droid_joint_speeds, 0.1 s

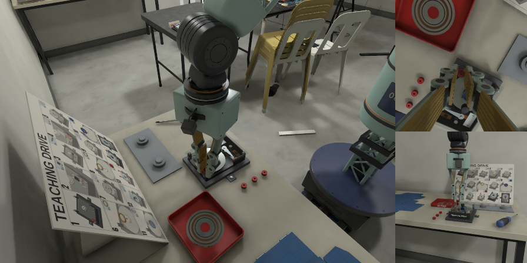R joints 8 55 79 0 46 152, 950 -135 856, 0 0 -100, 34 -94 0, 14. Torso joints 130. Base. Camera 1180 197 1360, -39 -62 -68, -84 55 -3

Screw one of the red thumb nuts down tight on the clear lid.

[0.00, 0.00, 0.00, 0.00, 0.00, 0.61, 0.96, 0.000, 0.000, 0.000, 0.00]
